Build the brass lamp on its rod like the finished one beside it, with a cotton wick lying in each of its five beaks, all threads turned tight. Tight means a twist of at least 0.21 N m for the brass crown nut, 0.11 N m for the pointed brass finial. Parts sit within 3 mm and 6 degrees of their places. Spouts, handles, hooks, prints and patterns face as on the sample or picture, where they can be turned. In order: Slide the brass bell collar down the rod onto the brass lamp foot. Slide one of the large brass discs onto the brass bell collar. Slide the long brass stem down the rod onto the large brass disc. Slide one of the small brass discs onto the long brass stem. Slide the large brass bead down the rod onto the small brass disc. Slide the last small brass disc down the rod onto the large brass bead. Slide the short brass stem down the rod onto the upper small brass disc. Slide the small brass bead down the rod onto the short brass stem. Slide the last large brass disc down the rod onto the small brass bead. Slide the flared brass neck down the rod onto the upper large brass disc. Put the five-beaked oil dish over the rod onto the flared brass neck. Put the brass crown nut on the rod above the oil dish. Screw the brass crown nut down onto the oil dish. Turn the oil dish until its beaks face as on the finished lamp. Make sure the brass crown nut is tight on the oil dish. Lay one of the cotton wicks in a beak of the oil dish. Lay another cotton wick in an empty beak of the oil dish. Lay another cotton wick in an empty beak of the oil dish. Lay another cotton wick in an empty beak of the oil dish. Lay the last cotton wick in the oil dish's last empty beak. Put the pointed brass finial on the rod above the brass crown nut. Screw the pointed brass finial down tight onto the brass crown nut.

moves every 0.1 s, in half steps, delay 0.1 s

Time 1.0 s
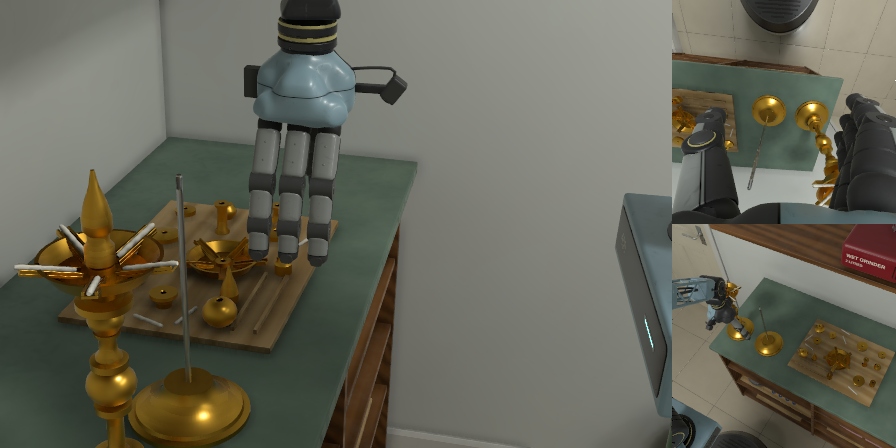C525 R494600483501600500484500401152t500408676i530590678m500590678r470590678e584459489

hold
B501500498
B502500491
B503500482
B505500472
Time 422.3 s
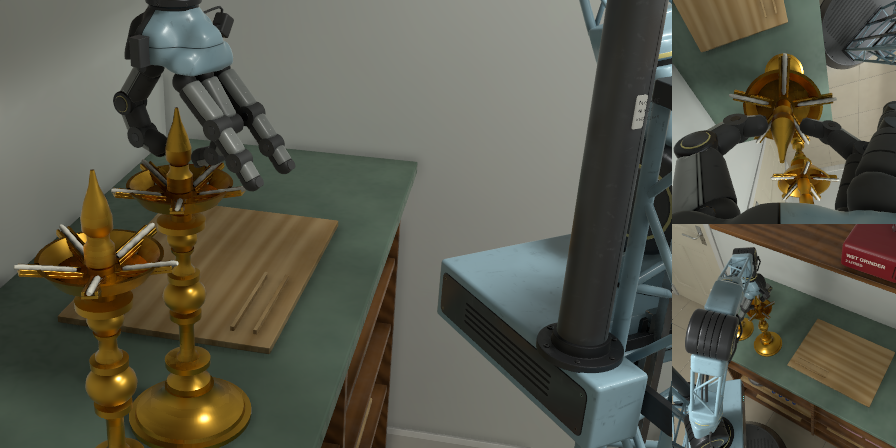C525 R457595503500600500585500447039t500468658i530625657m500530660r470625657e562486533

Rt500505500m500495500
Rt500508500m500492500
Rt500511500m500490500
Rt500500499m500498499
Rt500502498i500496503m500494496r500496504
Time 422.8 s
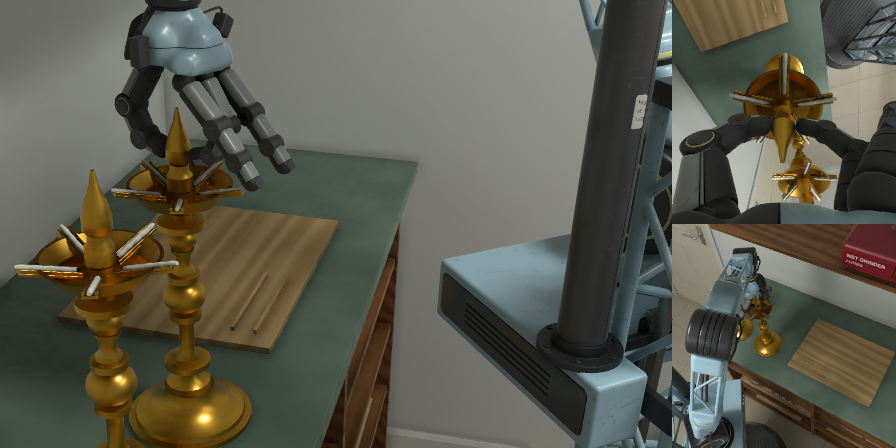C525 R457595503500600500585500448027t500474658i530625657m500524660r470625657e562486533

Rt500506495i500493506m500486491r500493506
Rt500512494i500493506m500481489r500493506
Ri500492506m500483491r500492506
R500498500500510500500t500514494i500492506m500480491r500492506
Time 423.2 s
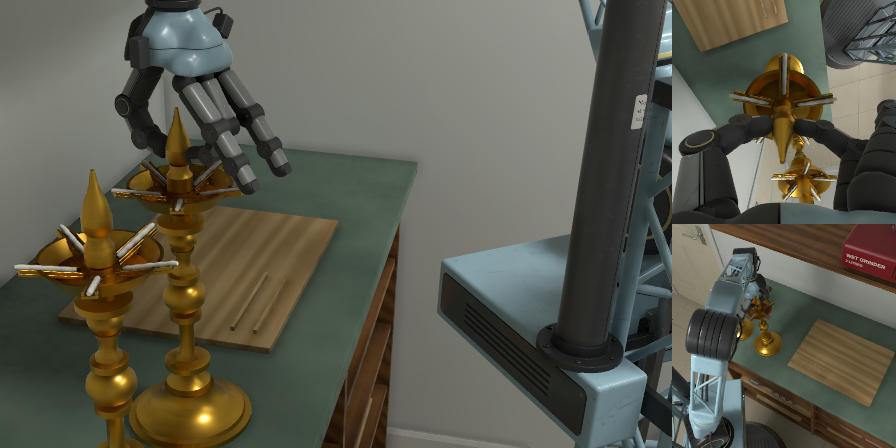C525 R457595503500600500585500448024t500474656i530618662m500521658r470618662e562486533

R500496500500522500500i500492506r500492506
R500496500500540500500i500492505r500492505
R501498501500560500500i500492505r500492505
R501498501500574500500i500492505r500492505
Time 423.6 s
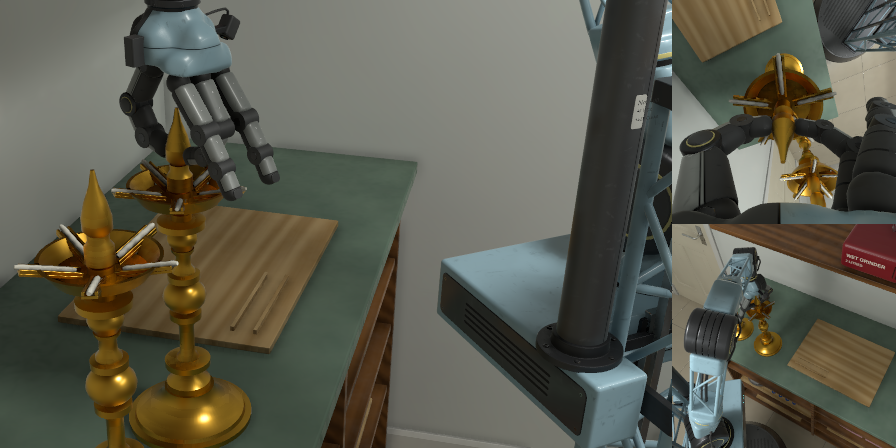C525 R457595503500600500572500430023t500475657i530608669m500521659r470608669e562485530

R501498501500584500500i500492505r500492505
R501498501500588500500
R501498501500588500500
R501498501500588500500
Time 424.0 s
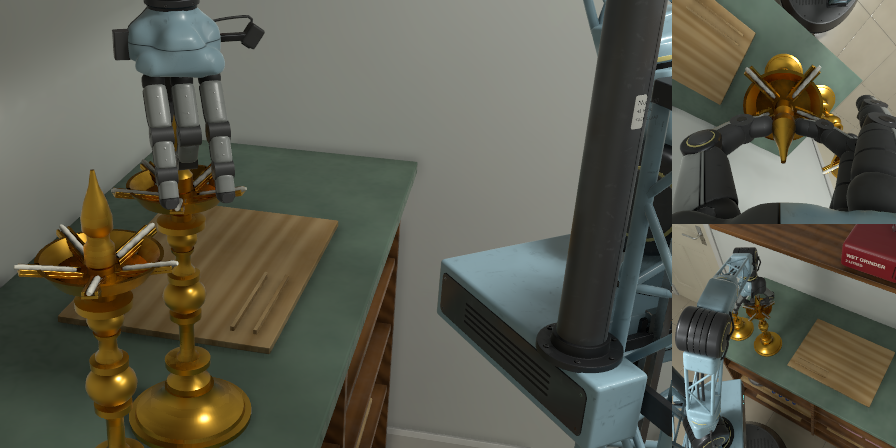C525 R457595503500600500526500403023t500475657i530601674m500521659r470601674e562484527

R503498500500588500500
R503498500501588501500
R503498500501588501500
R503498500499588501500
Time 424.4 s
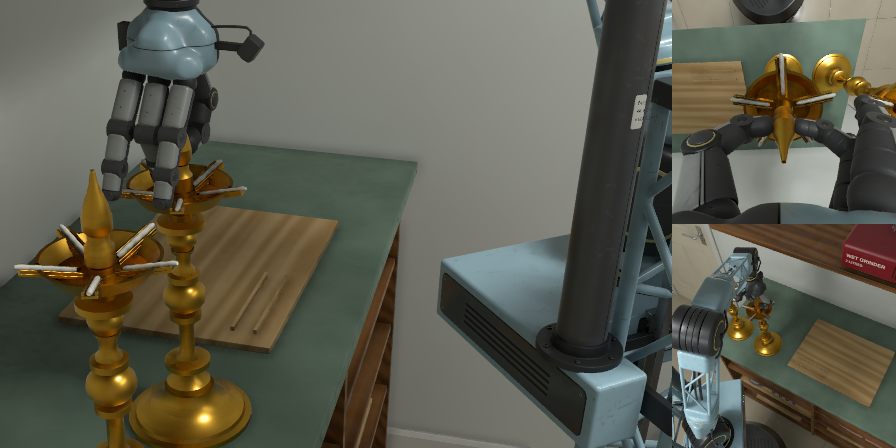C525 R457595503500600500454500411023t500475657i530599675m500522659r470600675e563483521

R503498500499586501500
R503498500500584500500
R503498500500584500500
R503498500500586500500
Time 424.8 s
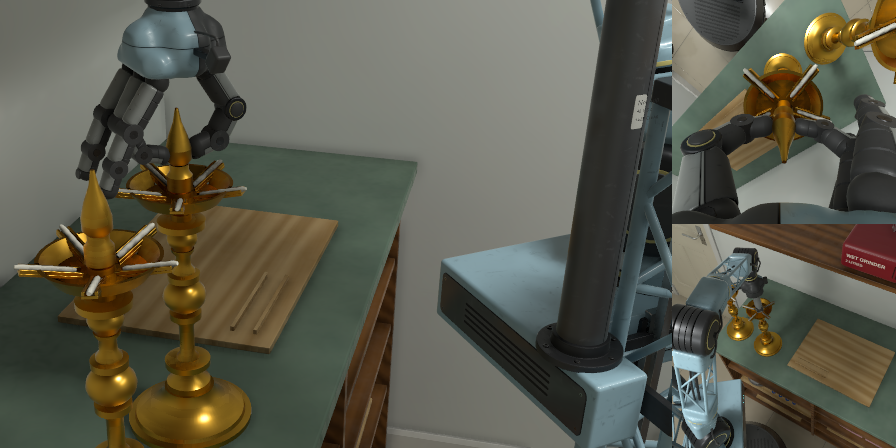C525 R457595503500600500410500456023t500476657i530599675m500522659r470599675e564483519

R503498500500586500500
R503498500499584499500
R503498500499584499500
R503498500500586500500
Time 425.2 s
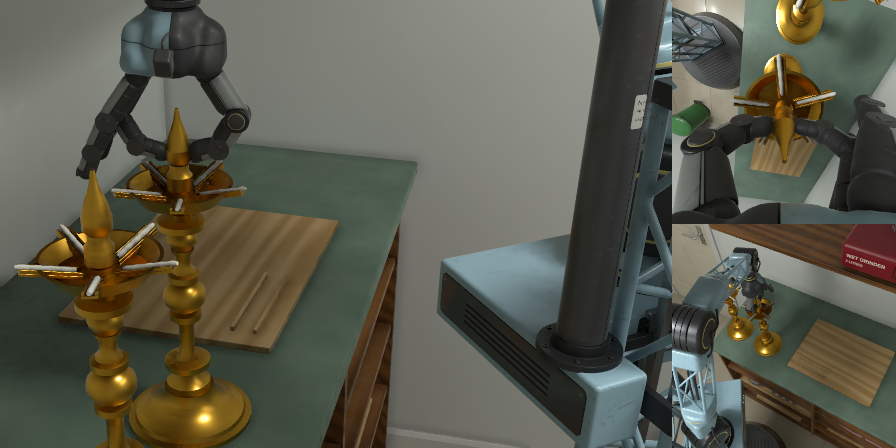C525 R457595503500600500402500517023t500476657i530599675m500522659r470599675e564483516

R503498500500586500500
R501498499500584500500
R501498499500584500500
R501498499500586500500
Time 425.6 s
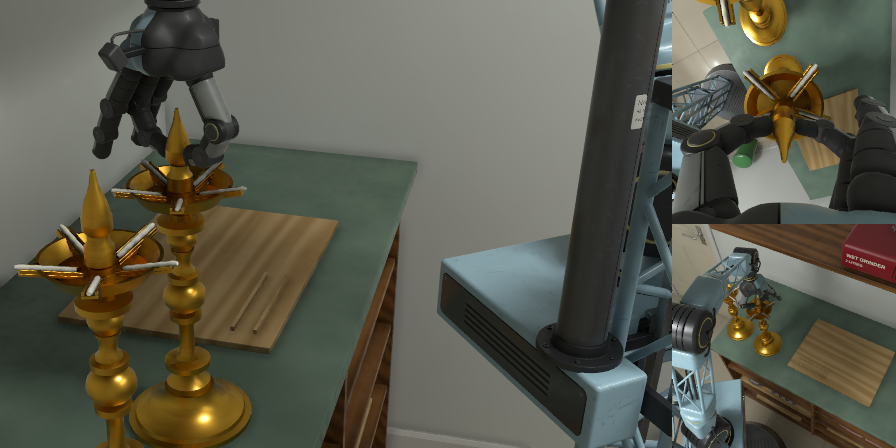C525 R457595503500600500431500572023t500476657i530599675m500522659r470599675e564482514

R501498499499586501500
R501498499499584501500
R503498500499584499500
R501498499499584499500
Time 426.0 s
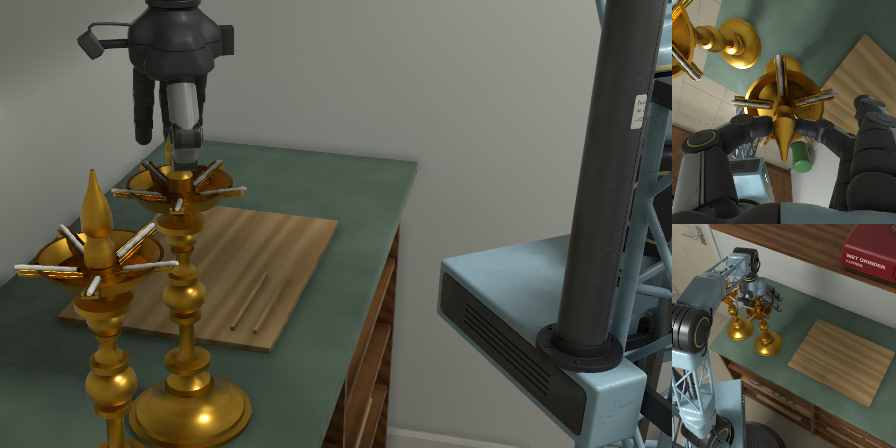C525 R457595503500600500487500599023t500476657i530599675m500522659r470599675e564482512

R501498499500586500500
R503498500500586500500
R501498499500584500500
R501498499499582501500
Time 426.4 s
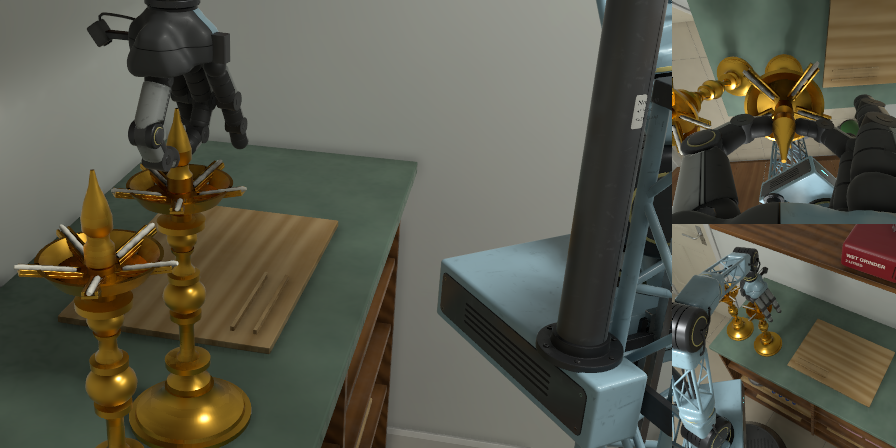C525 R457595503500600500541500591023t500476657i530599675m500522659r470599675e564482511

R501498499499576501500
R501498499500562500500
R501498499500544500500
R500498500499526501500
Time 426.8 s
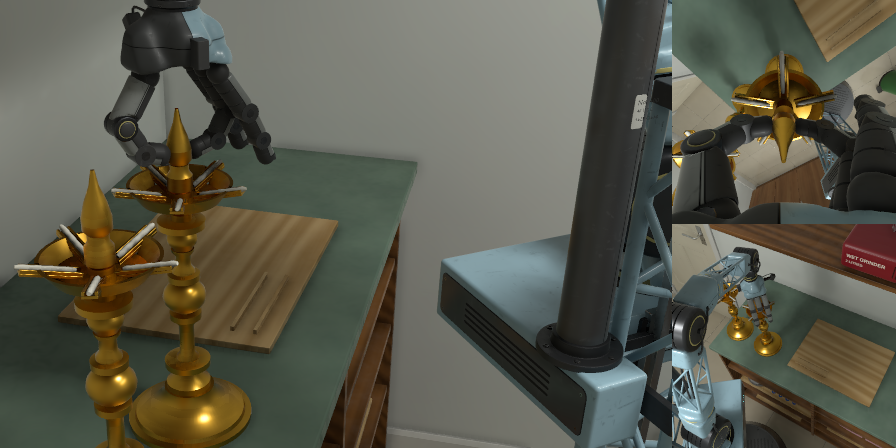C525 R457595503500600500585500553023t500476657i530599675m500522659r470599675e564482509

hold
R501498499500502500500
hold
hold
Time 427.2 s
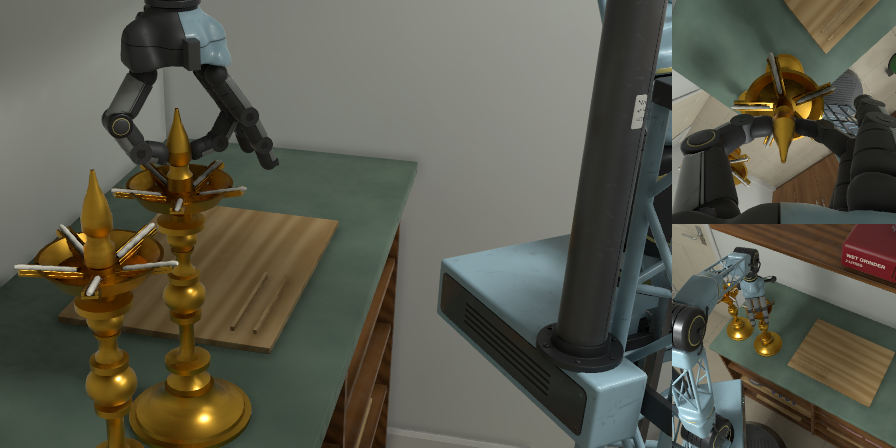C525 R457595503500600500589500546023t500476657i530599675m500522659r470599675e564482509

Rt500506497m500489495
R501498499500496500500t500501500m500499500
Rt500499500m500500501
R500498500501494501500m500501500
R501498501501486501500t500499499
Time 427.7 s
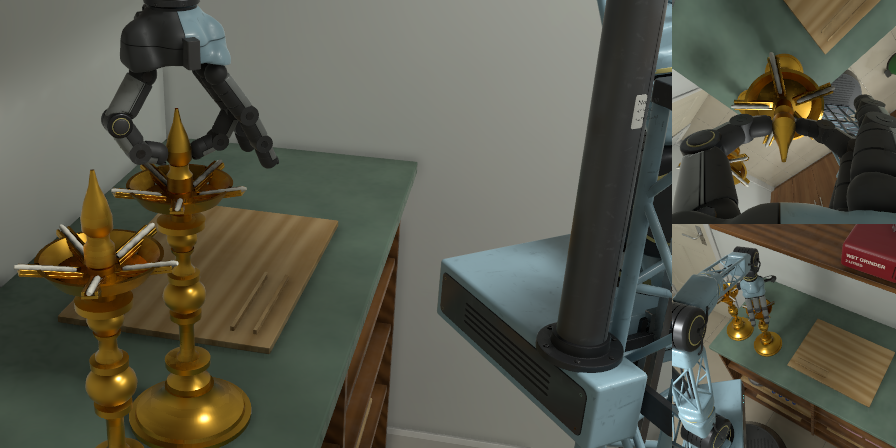C525 R457595503501600500588500547026t500474658i530599675m500523660r470599675e564482509

R503500500500474500500t500499499m500500499
R500500500500456500500t500495500i500502499m500504499r500502499
R500500500500438500500t500493500i500513492m500507499r500513492
R501500501500424500500t500494500i500515491m500507500r500514491
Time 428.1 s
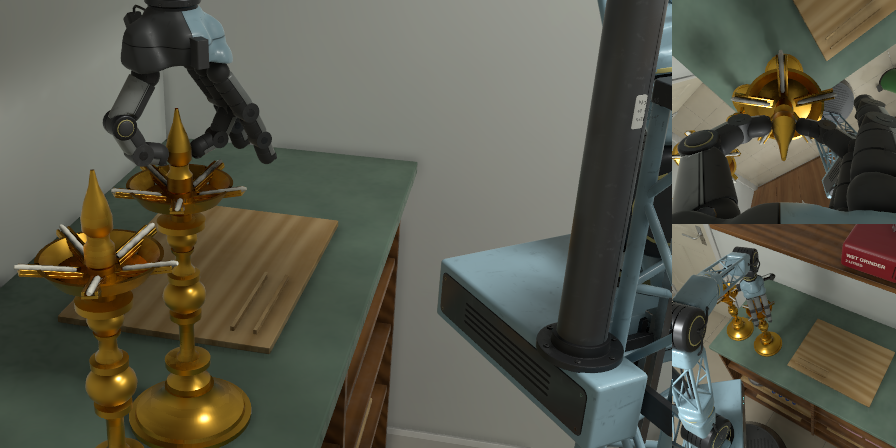C525 R457595503500600500578500563029t500472657i530599675m500525660r470600675e564482510

R501500501500418500500t500497501i500514491m500503501r500513491
R501500501500416500500i500511492r500512491
R500500500500416500500i500510491r500511491
R500500500500416500500t500501500i500508493r500509493
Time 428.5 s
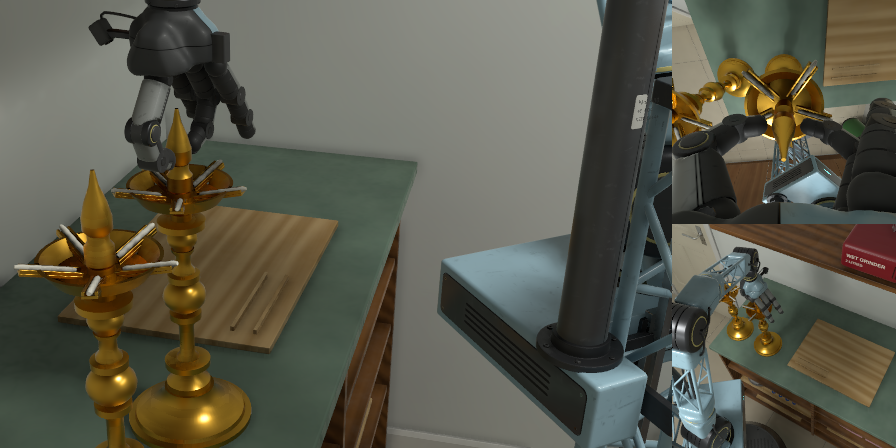C525 R457595503500600500522500598040t500467658i530617663m500531660r470617663e564482512

R500498500500416500500i500505496
R500498500500416500500i500505496r500503498
R500500500500416500500i500505496
R500500500500414500500
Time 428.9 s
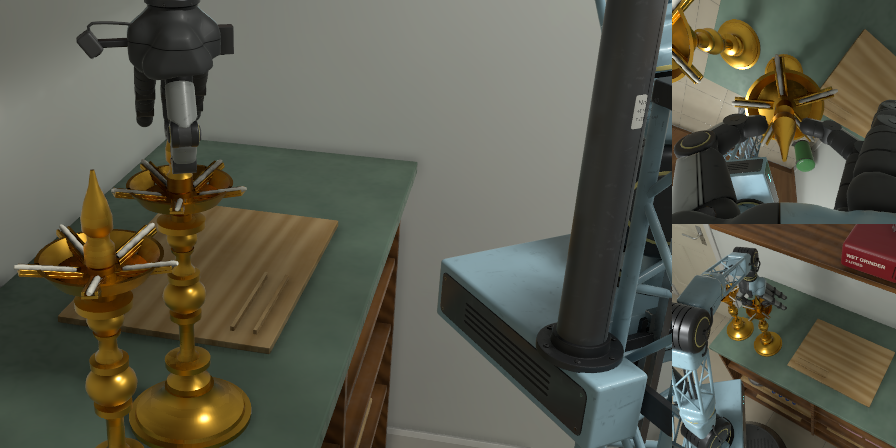C525 R457595503500600500468500595039t500468658i530622659m500530660r470625657e564482513

R503500500500414500500
R503498500500416500500r500502498
R501500501500416500500
R500500500500416500500
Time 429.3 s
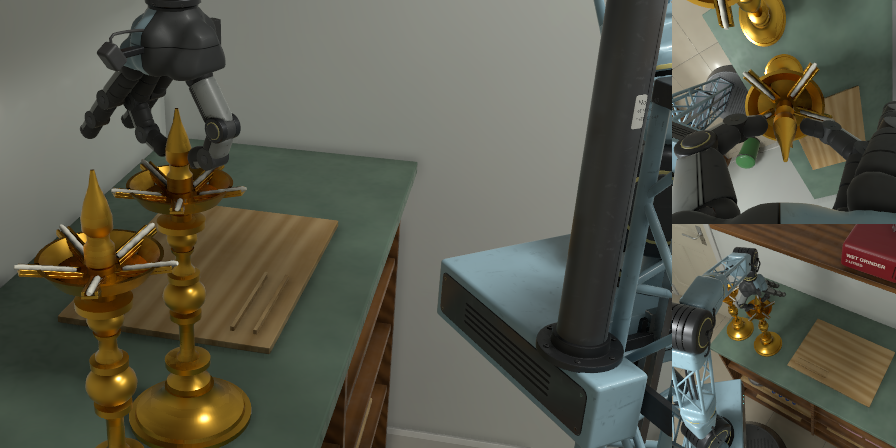C525 R457595503500600500414500551039t500468658i530625657m500530660r470623659e564482516

R500500500500416500500r500503497
R500498500500416500500
R500500500500416500500
R501500501500416500500
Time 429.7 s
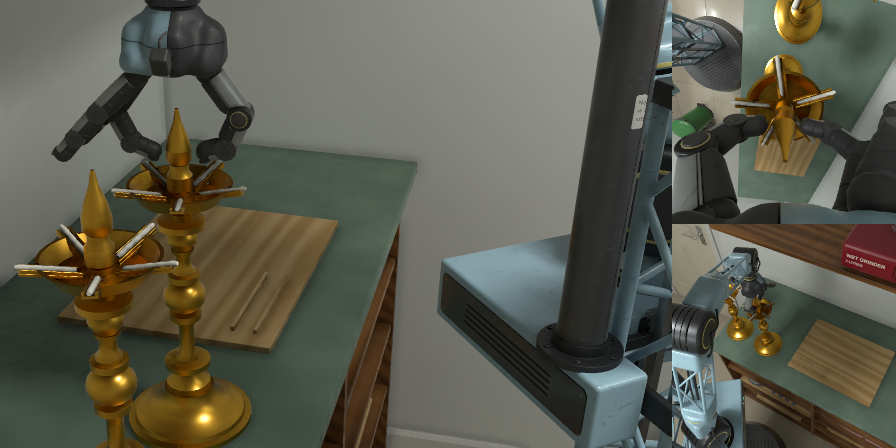C525 R457595503500600500400500490039t500468658i530625657m500530660r470623659e564483518

R501500501500416500500
R500500500501414501500
R500500500500414500500
R500500500500412500500
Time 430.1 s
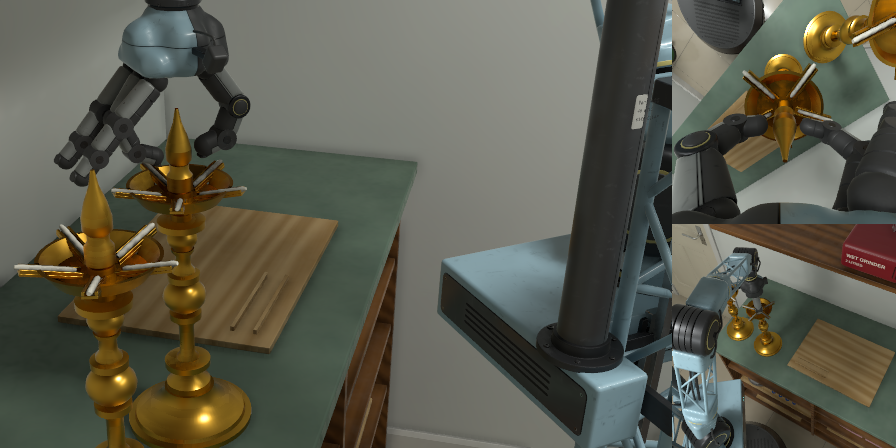C525 R457595503500600500426500433039t500468658i530625657m500530660r470622659e563483521

R501500501500412500500
R501500501501412501500
R500498500500412500500
R500500500500412500500
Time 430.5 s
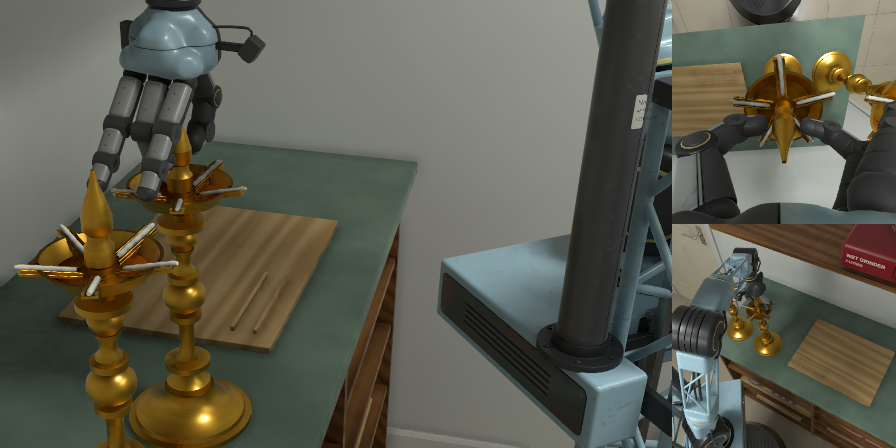C525 R457595503500600500474500403039t500468658i530625657m500530660r470622659e563483523

R500500500500414500500
R501500499501414501500
R500498500501412501500
R500500500500418500500
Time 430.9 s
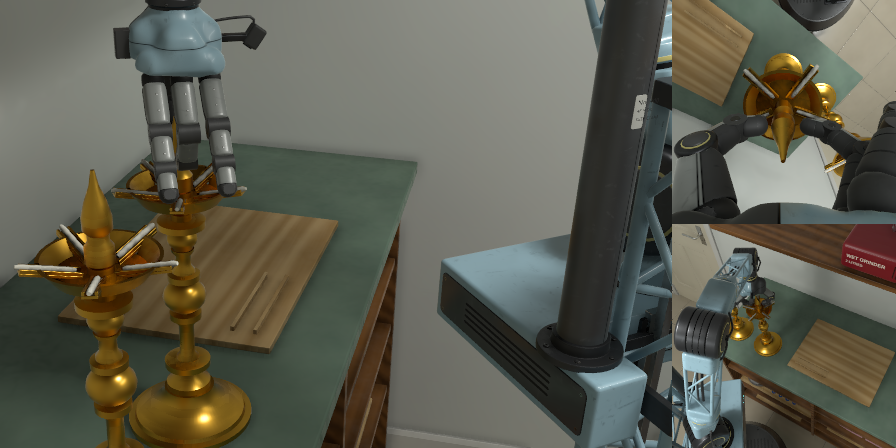C525 R457595503500600500538500407039t500468658i530625657m500530660r470622659e563484527

R500500500500426500500
R500500500500444500500
R501500499500462500500
R500500500500480500500
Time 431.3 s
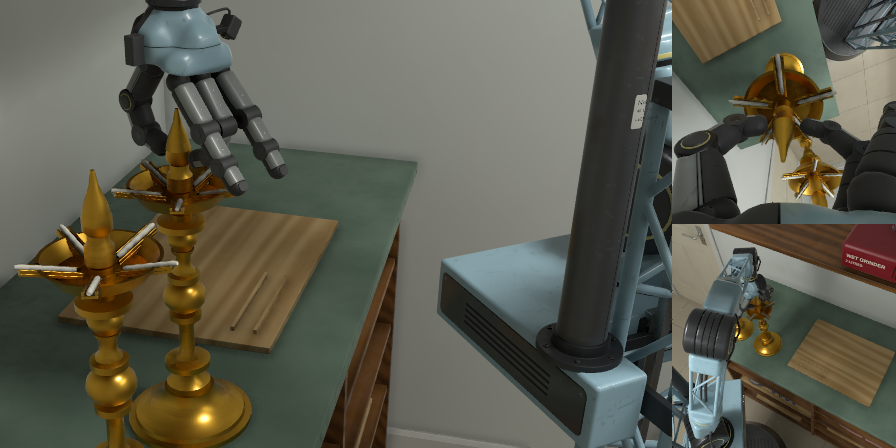C525 R457595503500600500582500443039t500468658i530625657m500530660r470622659e562486532

hold
hold
R501500501t500501500m500499500r500502498
Rt500505500m500495500
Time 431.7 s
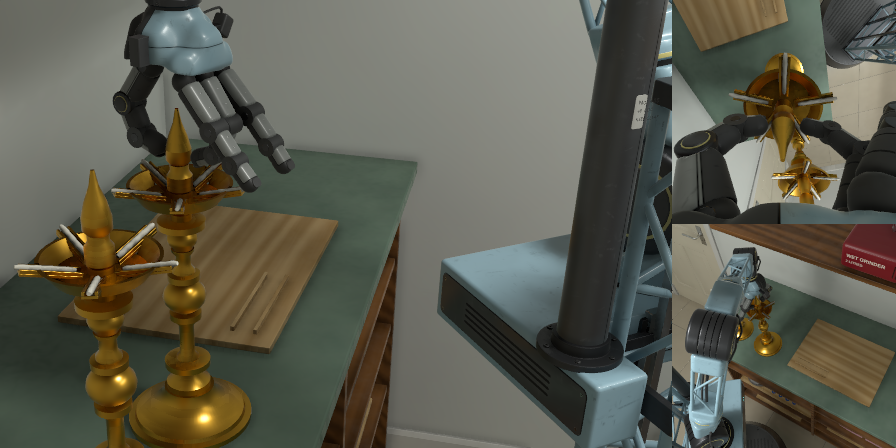C525 R457595503500600500585500447039t500468658i530625657m500530660r470622659e562486533

hold
Rm500495500
Rt500503500m500495500
Rt500503500m500495500
